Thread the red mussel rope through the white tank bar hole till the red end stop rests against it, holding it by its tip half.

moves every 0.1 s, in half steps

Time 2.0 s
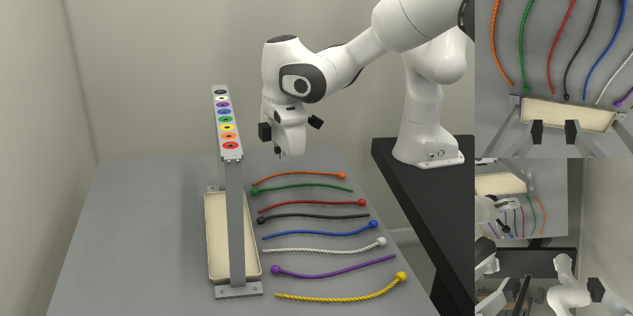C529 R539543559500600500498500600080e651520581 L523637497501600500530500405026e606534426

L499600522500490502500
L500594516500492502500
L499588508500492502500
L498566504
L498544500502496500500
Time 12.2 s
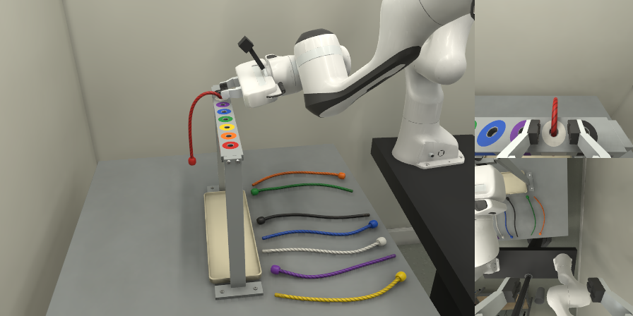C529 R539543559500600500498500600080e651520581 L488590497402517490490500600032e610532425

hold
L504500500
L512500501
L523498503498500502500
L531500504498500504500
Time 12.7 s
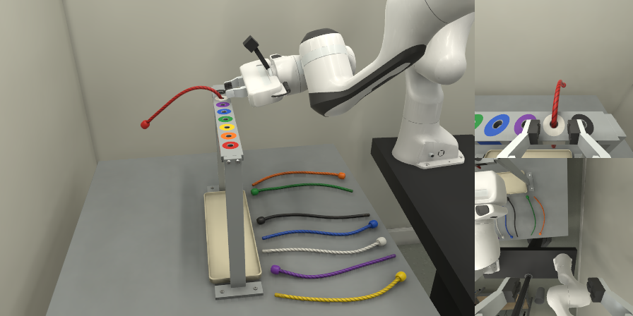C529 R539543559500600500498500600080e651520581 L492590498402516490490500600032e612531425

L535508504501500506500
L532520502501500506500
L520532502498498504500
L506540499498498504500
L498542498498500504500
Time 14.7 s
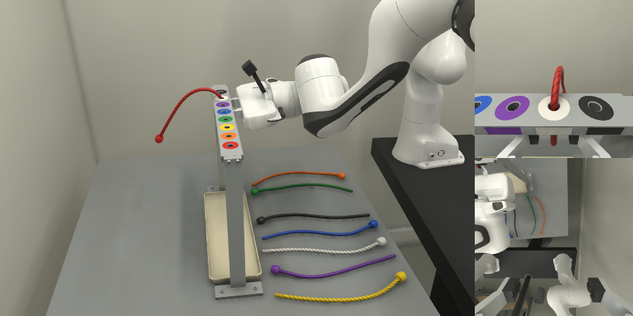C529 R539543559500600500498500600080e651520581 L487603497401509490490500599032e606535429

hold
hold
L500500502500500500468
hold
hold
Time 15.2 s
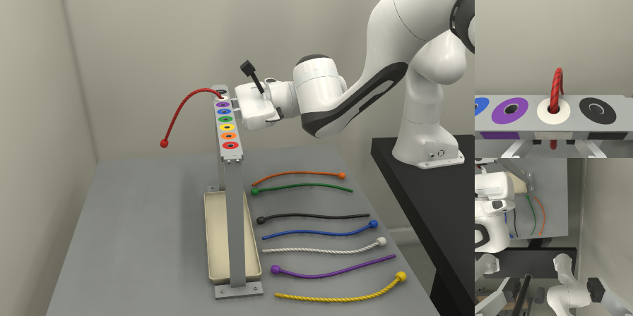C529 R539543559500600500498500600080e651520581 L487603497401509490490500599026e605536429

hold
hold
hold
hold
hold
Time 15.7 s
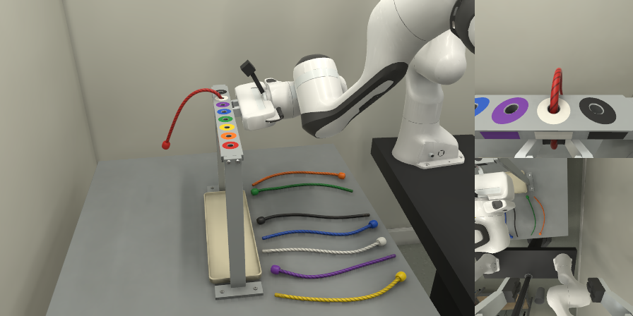C529 R539543559500600500498500600080e651520581 L487603497401509490490500599007e605536429

L500508500
L500518500
L500540500
L500560498
L498580498
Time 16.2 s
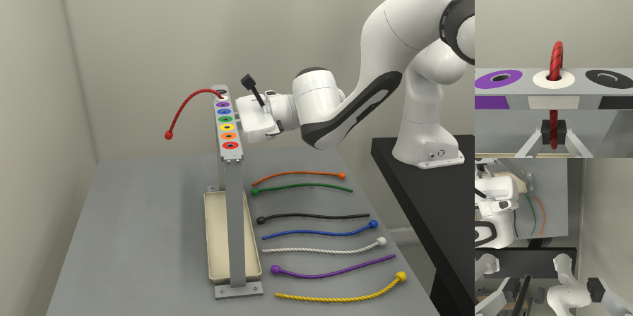C529 R539543559500600500498500600080e651520581 L487613497401509490490500599007e603538431

L498590500
L500594500501500494500
L502596500502502486500
L500596500501502476500
L500596500502500469500
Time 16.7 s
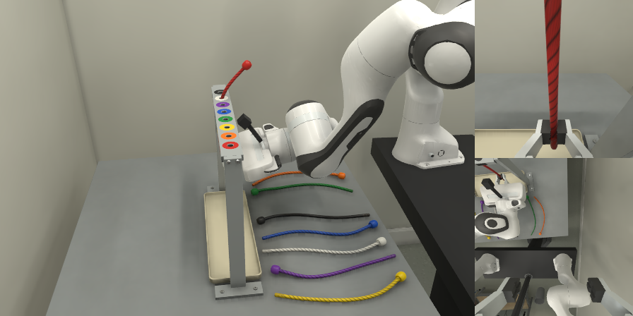C529 R539543559500600500498500600080e651520581 L487640497403522490490500599007e594548435

L500588500504500469500
L500580500503500473500
L500562500502502484500
L500542500
L500522498500500500500
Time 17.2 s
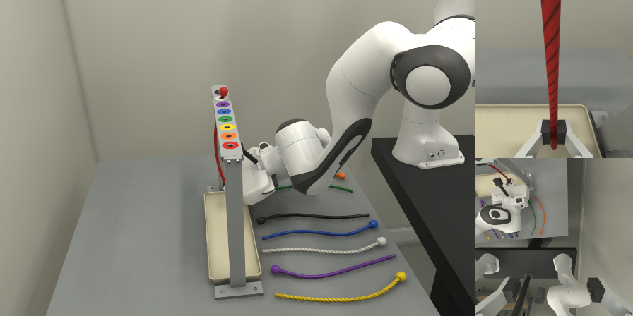C529 R539543559500600500498500600080e651520581 L487657497408538491490500600007e587557436

L500512500
L500506500
hold
hold
hold
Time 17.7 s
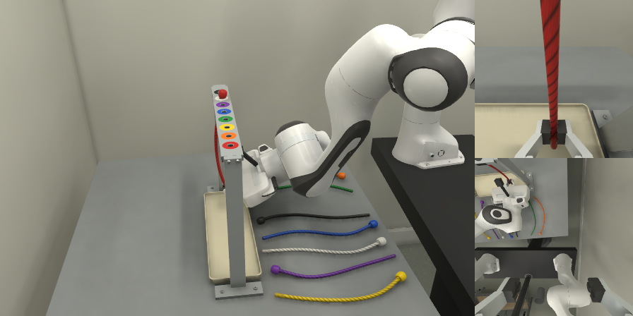C529 R539543559500600500498500600080e651520581 L487658497408537491490500599007e586558437

L500500500500500500538
hold
hold
hold
hold
hold
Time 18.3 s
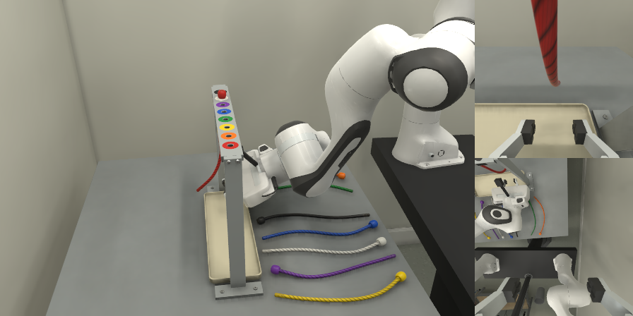C529 R539543559500600500498500600080e651520581 L487658497408537491490500599045e586558437

L506498501
L514498502
L531494504
L549490504
L565482508
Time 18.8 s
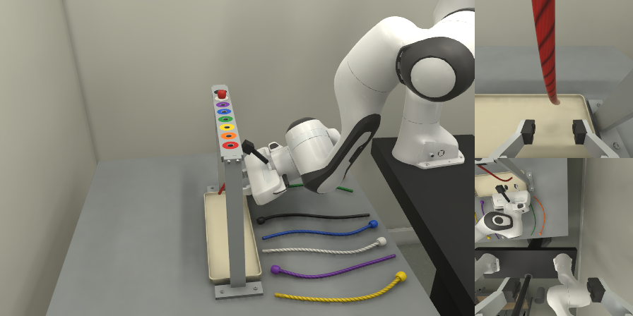C529 R539543559500600500498500600080e651520581 L495656498408537491490500600045e589554437

L578476509
L576472509
L567468508
L549474504
L531482502
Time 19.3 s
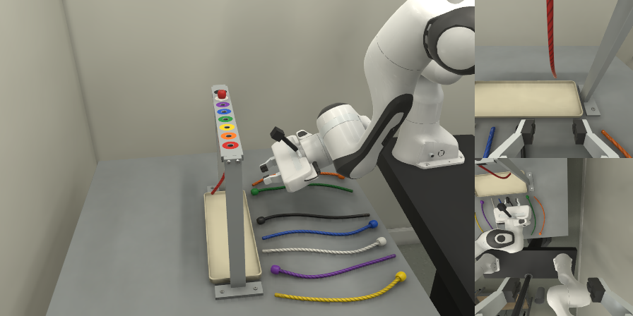C529 R539543559500600500498500600080e651520581 L513649499408537491490500600045e600543436

L516490502
hold
hold
hold
hold
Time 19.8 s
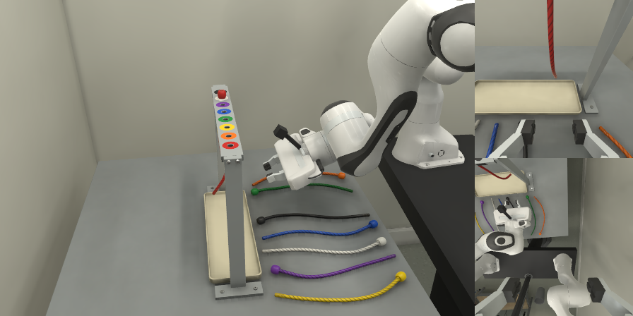C529 R539543559500600500498500600080e651520581 L514648499408537491490500599045e601542436

hold
hold
hold
hold
hold
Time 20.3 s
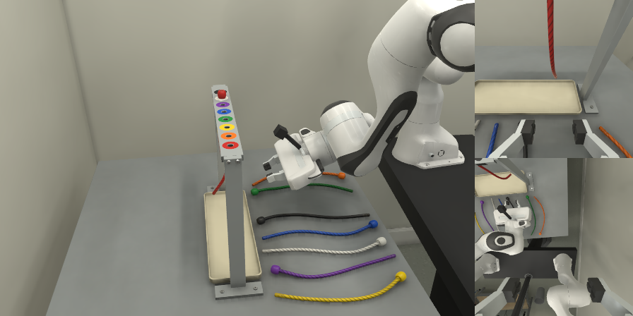C529 R539543559500600500498500600080e651520581 L514648499408537491490500599045e601542436

done
